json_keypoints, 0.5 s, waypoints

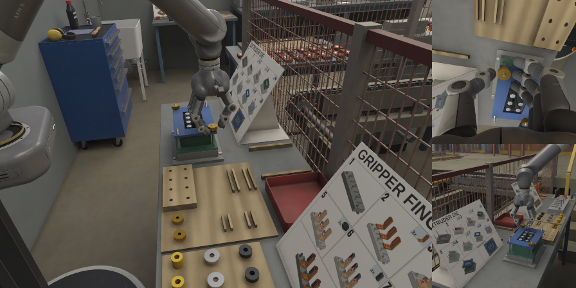R 612 37 994, 0 0 -100, -100 10 -1, 33, tips 0 -29 176, 30 26 178, 0 27 179, -30 27 178. Base. Camera 340 -745 1427, 29 80 -53, 93 -36 -4
{"arm": {"points": [611.0, 37.6, 1114.1, 637.9, 34.6, 994.2, 585.2, 39.9, 993.9], "thumb": [0.0, -29.1, 175.9], "index": [30.3, 26.5, 177.7], "middle": [0.0, 27.3, 178.5], "ring": [-30.3, 26.8, 178.0]}, "base": [0.0, 0.0, 0.000]}

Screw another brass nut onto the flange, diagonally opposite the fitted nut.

{"arm": {"points": [610.9, 37.6, 1113.7, 630.5, 30.5, 993.8, 591.9, 43.6, 993.6], "thumb": [0.0, -24.1, 175.9], "index": [30.3, 22.5, 177.7], "middle": [0.0, 20.2, 178.4], "ring": [-30.3, 20.9, 178.1]}, "base": [0.1, 0.0, 0.000]}
